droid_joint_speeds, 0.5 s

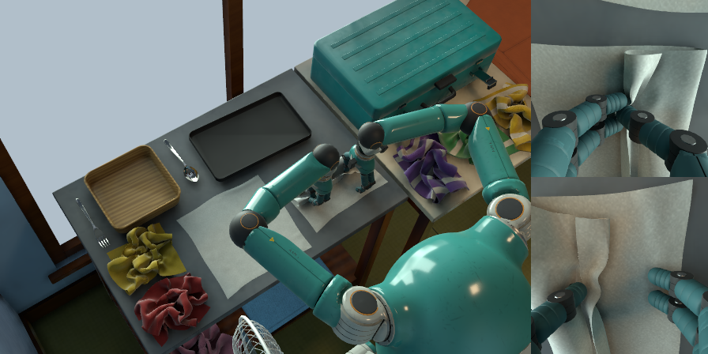R joints 104 55 -67 109 83 -91 -104, 496 -94 801, 7 1 -100, -100 -1 -7, 55, tips 0 -38 146, 12 33 147, -12 34 148. L joints 113 48 -77 103 -94 86 81, 505 46 801, 8 0 -100, 100 3 8, 0, tips 0 6 145, 12 -2 147, -12 -3 147. Torso joints 348. Base. Camera -211 707 2466, 43 -29 -85, -53 -85 2

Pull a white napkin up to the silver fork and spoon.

[0.01, 0.00, 0.01, 0.01, 0.05, -0.03, 0.01, 0.44, 0.000, 0.003, 0.000, 0.000, 0.005, 0.000, 0.000, 0.003, 0.000, 0.00, 0.00, 0.00, 0.00, 0.00, 0.00, 0.00, 1.00, 0.000, 0.000, 0.000, 0.000, 0.000, 0.000, 0.000, 0.000, 0.000, 0.000, 0.000, 0.000, 0.000]
